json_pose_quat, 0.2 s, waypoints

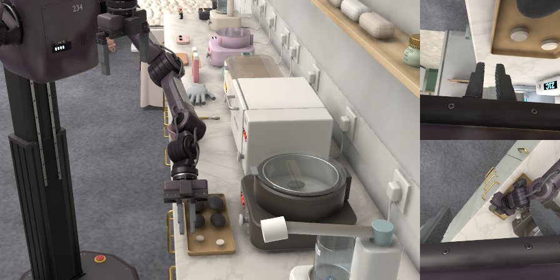R 500 -111 441, 0 0 -100, 0 100 0, 110. L 695 -113 56, 52 -52 -67, 71 71 1, 15. Camera 1432 -926 865, -57 69 -45, 77 64 1
{"right": {"position": [0.500, -0.111, 0.441], "rotation": [0.000, 0.000, -1.000, 0.000], "gripper": 0.110}, "left": {"position": [0.695, -0.113, 0.056], "rotation": [0.374, 0.352, 0.844, -0.152], "gripper": 0.015}}

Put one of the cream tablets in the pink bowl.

{"right": {"position": [0.500, -0.112, 0.441]}, "left": {"position": [0.695, -0.111, 0.036], "rotation": [0.371, 0.352, 0.845, -0.153]}}
